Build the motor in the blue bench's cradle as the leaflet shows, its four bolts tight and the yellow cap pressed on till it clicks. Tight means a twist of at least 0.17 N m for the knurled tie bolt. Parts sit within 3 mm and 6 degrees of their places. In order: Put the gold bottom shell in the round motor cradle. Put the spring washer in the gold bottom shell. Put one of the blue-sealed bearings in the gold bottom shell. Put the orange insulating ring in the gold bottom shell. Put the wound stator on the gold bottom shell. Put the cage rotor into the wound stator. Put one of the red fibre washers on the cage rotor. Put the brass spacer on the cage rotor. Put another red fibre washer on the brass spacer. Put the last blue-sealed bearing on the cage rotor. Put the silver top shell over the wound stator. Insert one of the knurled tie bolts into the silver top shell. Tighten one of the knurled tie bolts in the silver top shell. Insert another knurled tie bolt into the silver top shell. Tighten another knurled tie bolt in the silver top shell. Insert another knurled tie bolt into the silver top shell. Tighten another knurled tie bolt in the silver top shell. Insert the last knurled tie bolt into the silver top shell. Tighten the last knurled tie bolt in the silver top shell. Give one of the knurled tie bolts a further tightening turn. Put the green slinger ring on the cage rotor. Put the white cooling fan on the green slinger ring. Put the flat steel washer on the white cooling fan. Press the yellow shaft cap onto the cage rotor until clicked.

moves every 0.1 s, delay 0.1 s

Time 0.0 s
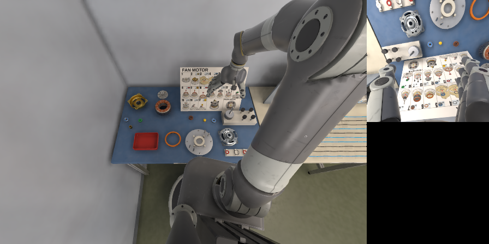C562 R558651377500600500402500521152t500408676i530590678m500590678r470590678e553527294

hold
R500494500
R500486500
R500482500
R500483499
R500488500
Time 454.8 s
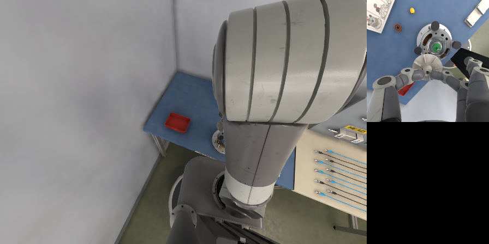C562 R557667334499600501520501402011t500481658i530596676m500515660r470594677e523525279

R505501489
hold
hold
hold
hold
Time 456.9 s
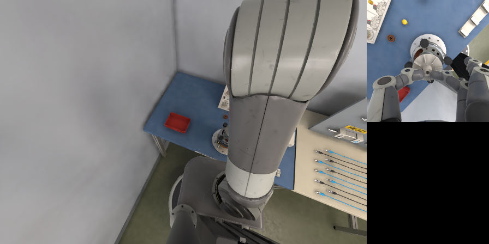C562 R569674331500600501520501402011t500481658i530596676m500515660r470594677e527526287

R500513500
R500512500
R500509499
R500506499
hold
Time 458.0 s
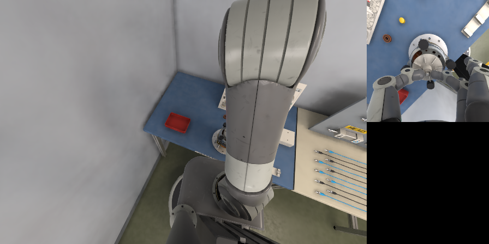C562 R569680331500600501520501402011t500481658i530596676m500516660r470594677e527529295

Rt500495500m500505500
Rt500497500i500510495r500510495
Ri500517490r500517491
Ri500518489r500520488
R500497500i500516489r500516489
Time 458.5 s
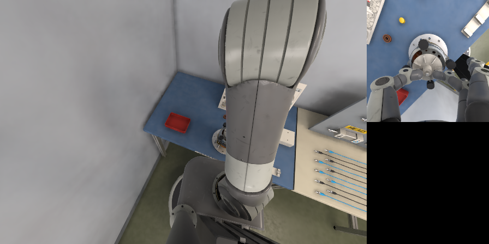C562 R569680331500600501520501402020t500477658i530604672m500520660r470603673e527529295

R500492500i500513490r500514490
R500488500i500509493r500510492
R500488500i500506495
R500491500
Rr500502499
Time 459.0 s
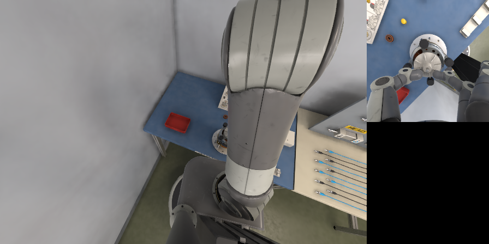C562 R569676331500600501520501402021t500476658i530624658m500521660r470623658e527527290

hold
hold
hold
hold
R511498497500503500500m500501500r500502498
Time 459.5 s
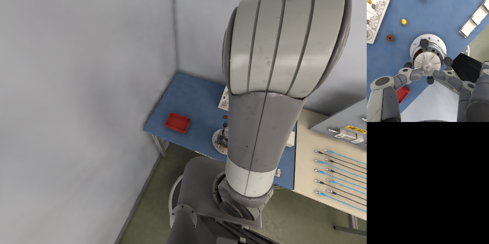C562 R569675331500600501520501402021t500476658i530625657m500521660r470623658e527527289

R522497494500507500500
R534498490500510500500
R542499487500512500500
R545500484499513500500r500503497
R546501480499513500500
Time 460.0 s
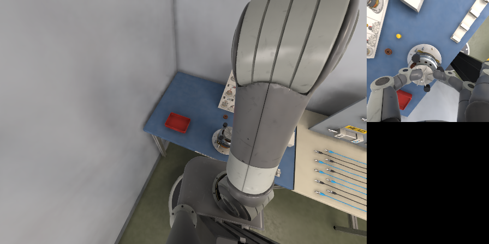C562 R583674327500600501506501400021t500476658i530625657m500521660r470623659e532527292

R545503477500512499500
R544505475500511499500
R542506474500510499500
R541507472499510500500
R539509470499510500500
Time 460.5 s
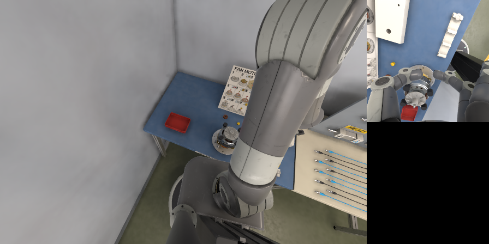C562 R607676314500600501483501401021t500476658i530625657m500521660r470622659e545531302

R538511469500510499500
R536514468500509499500
R534516467500508499500
R530521467500507499500
R526525469500505499500
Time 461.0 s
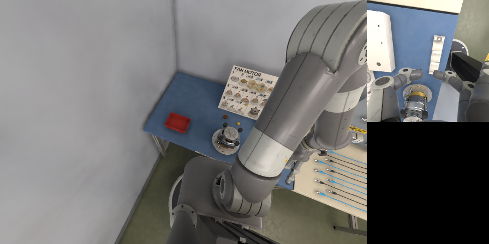C562 R628683297499600500466500406021t500476658i530625657m500521660r470622659e566538310

R521530472
R516532478
R510527486
R505519493
R501510497
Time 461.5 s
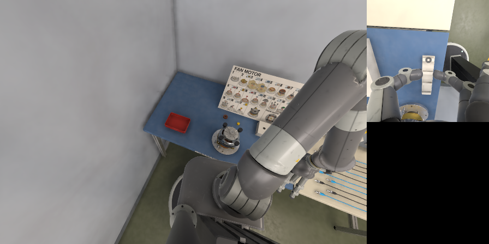C562 R638699284499600500462500407022t500476658i530625657m500521660r470622659e589549311

R500503499500501500500
hold
R500499501
hold
hold
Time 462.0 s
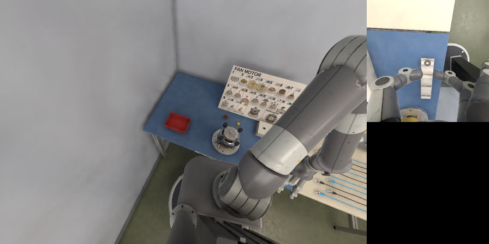C562 R639701283500600500461500408022t500476658i530625657m500521660r470622659e591550311

hold
R499510500
R499520501
R500526501e518515500
R500526501e518515499
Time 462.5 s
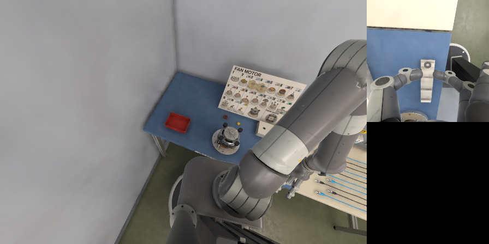C562 R639707284499600500461500408022t500476658i530625657m500521660r470622659e594553312

R499519500e514512500
R499512500e509507500
Re504503500
R500501500
hold
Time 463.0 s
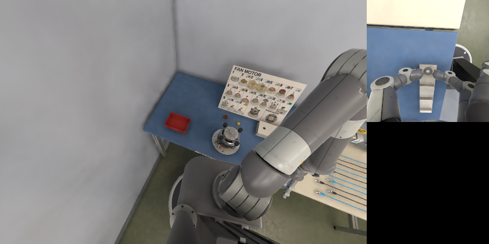C562 R639714284499600500461500408021t500477658i530625657m500521660r470622659e601559312

hold
Rt500499500
hold
Rm500501501
hold
hold
R501501500
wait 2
R501501499t500505501m500496501r500502498
Rt500505500
R501501500m500496500
Rt500504500m500495500
hold
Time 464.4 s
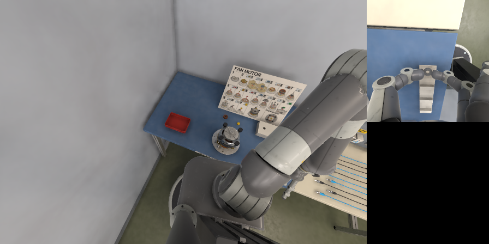C562 R639714284500600500461500408015t500480658i530625657m500518660r470622660e601559312

Rt500499500m500500501
R500501500t500500499i500499501m500498498
Rt500502498i500495505m500495497r500499501
Rt500503498i500493506m500493497r500495504
Ri500492507r500492506
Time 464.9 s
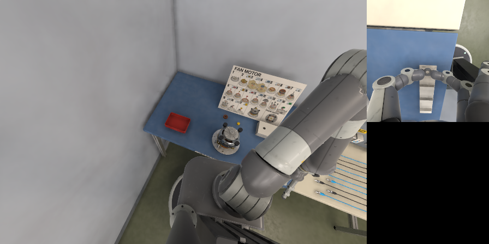C562 R639715284500600500461500408012t500481657i530622659m500516659r470620661e601559312

Rt500504498i500491507r500491507
Ri500493505m500492497r500492506
Ri500494504r500492505
Ri500496503r500497502
Ri500495503r500499501
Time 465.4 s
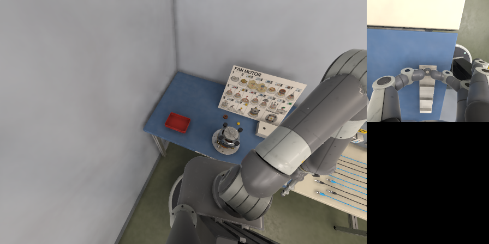C562 R639715284500600500461500408012t500481657i530610669m500516660r470609670e601559312

Rr500496502
Ri500498501r500498501
R500495501i500497501r500501500
R499484502
R496472504i500496502
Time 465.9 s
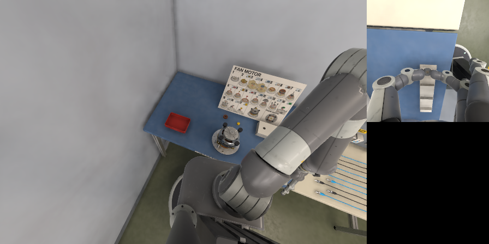C562 R639713284500600500461500408011t500481657i530604672m500516660r470604673e600558312

R492462509i500494503r500500499
R489457516r500497502
R484458521r500495503
R480462525i500497501r500494503
R476467528i500497501r500498501
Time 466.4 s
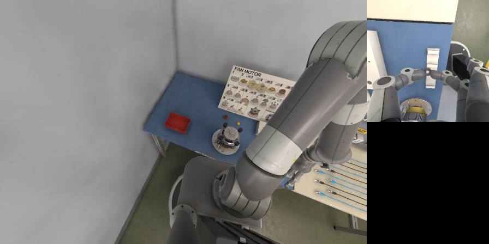C562 R633692292500600501461501408011t500481657i530597675m500515660r470603673e580544311

R472471530r500498501
R469476530r500497501e455483490
R467480530e459485486
R466484529e462488487
R465487528m500492496r500497501e464491488
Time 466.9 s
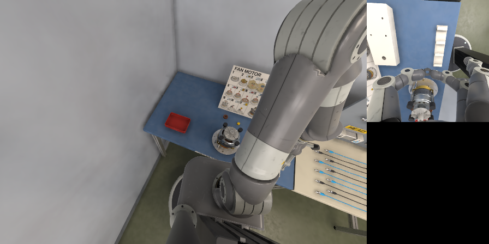C562 R617677308500600501461501408011t500481657i530595676m500515660r470598675e555533306

R462489527e465493487
R460491526e466494486
R459492525e468495486
R458494524e470497486
R456496522e471498486
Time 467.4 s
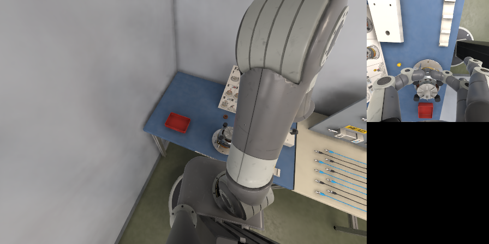C562 R595672322500600500461500408011t500481657i530595676m500515660r470595676e535530298

R455497520e471499485
R455499517e473500486
R458501513e477501487
R468502509e484501491
R479502506500500501500e490501494
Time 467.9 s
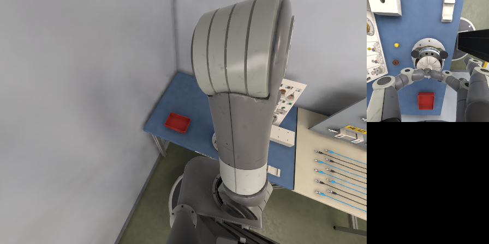C562 R572671331500600500461500408011t500481657i530595676m500515660r470595676e519530291

R490501503e497501497
R497500501e501500499
R500500500e502499500
Re501499501
hold
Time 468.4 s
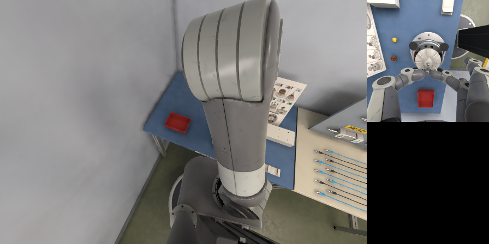C562 R567672332500600500461500408011t500481657i530595676m500515660r470595676e516530289

hold
hold
R503506498
R506512497
R505513498
R502509499
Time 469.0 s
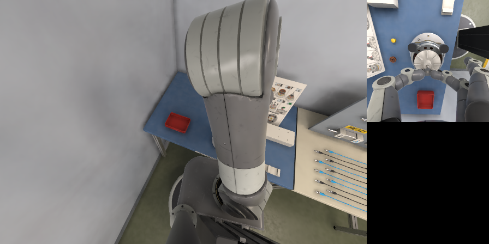C562 R568674332499600500461500408011t500481657i530595676m500515660r470595676e517531292

R499506499500500500500
R499504499
R500502500
hold
hold
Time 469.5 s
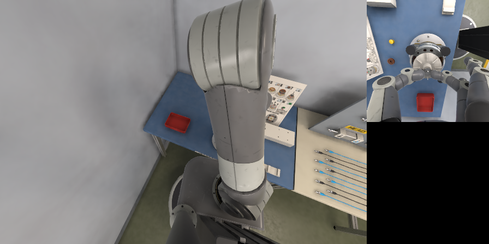C562 R569678331500600500461500408011t500481657i530595676m500515660r470595676e518532296

R500503500
R500505500
R500504500
hold
hold
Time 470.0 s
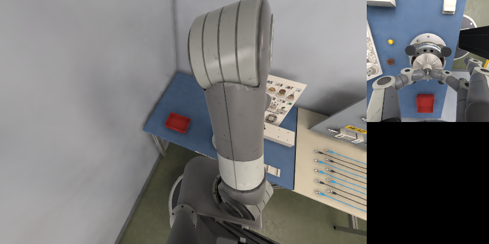C562 R569679331499600500461500408011t500481657i530595676m500515660r470595676e518533297

hold
Rt500503499m500494496
Rt500501500m500498499
Rt500499500m500501500
Rt500498499m500503500
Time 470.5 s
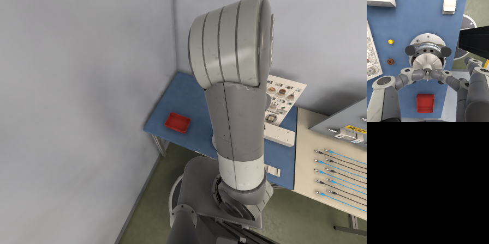C562 R569679331499600500461500408011t500480658i530595676m500515660r470595676e518533297

Rt500496499m500504500
Rt500495500i500512494m500506500r500512494
Ri500517491m500505500r500517491
Ri500517490r500517490
Ri500516489r500516489
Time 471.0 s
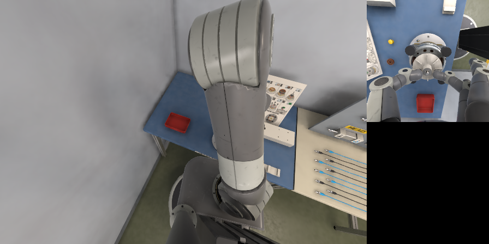C562 R569679331499600500461500408021t500476657i530605672m500521660r470605671e518533297

Ri500514490r500513490
R501499500i500510492r500509492
R501494500r500505496
R500489500i500503498
R499488499i500504496
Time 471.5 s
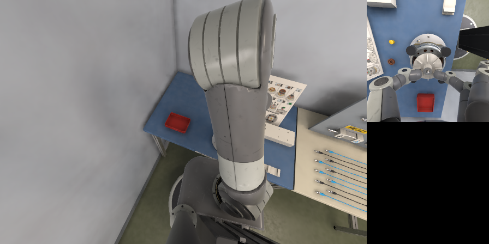C562 R569678331499600500461500408024t500475657i530621660m500522660r470624658e518532296

R500489499i500503497
R500494500
hold
R500500500
Rr500500499
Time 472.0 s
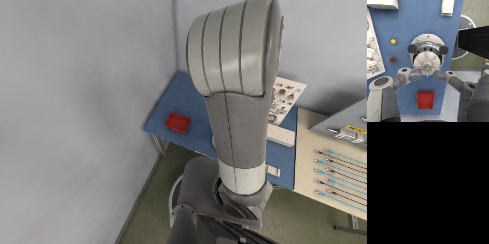C562 R569674331499600500461500408024t500475657i530625657m500522660r470624657e517531292

hold
Rr500501499
hold
hold
R508498510500499500500t500501500i500499501m500498499r500499501
R517497520500496500500t500504499i500496504m500494498r500495504
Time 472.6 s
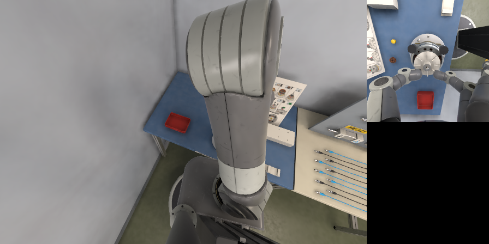C562 R569674331499600500461500408024t500475657i530625657m500522660r470625656e517531292

R525500528500488500500t500502500i500499501m500498499r500499501
R529504533500481500500t500504499i500496503m500494498r500496504
R531510535500477500500t500500501i500501499m500502502r500502498e516519540
R531516536501475500500i500505496m500502502e519522541
R529524534501474500500i500505496r500502498e526522538
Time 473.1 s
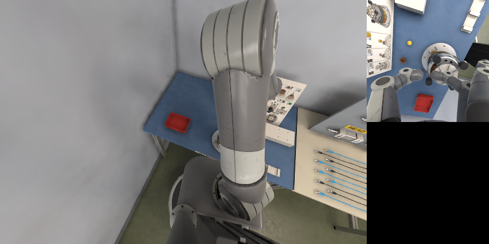C562 R580675345500600499482499402016t500478657i530619662m500517658r470623659e524537308

R527532531501474500500i500503497r500503497e531524536
R522539524501478500500i500501499r500503497e533523531
R515542518502482500500r500505496e531523527
R508537511502488499500e522519520
R504528505502495499500r500505496e513514514
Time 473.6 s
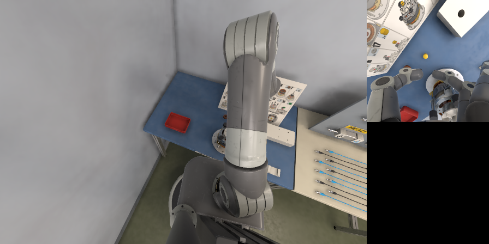C562 R594692361499600498527499404020t500477658i530624657m500520660r470619662e540551327

R501515501r500504496e507508507
R500505500501500500500r500502498
hold
hold
hold
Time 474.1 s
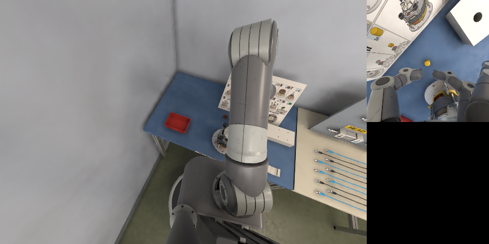C562 R596702363499600500535500406020t500477658i530625657m500520660r470625657e544556332

hold
hold
R500510500
R499520500
R499526501
R499526500
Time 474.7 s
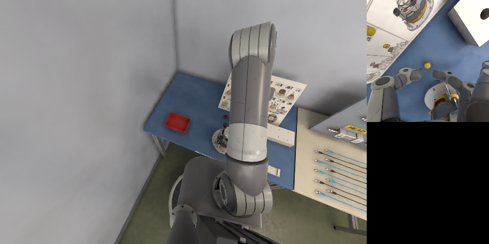C562 R596708363499600500535500406020t500477658i530625657m500520660r470625657e545558334

R499520499
R499512500
R500505500
hold
hold
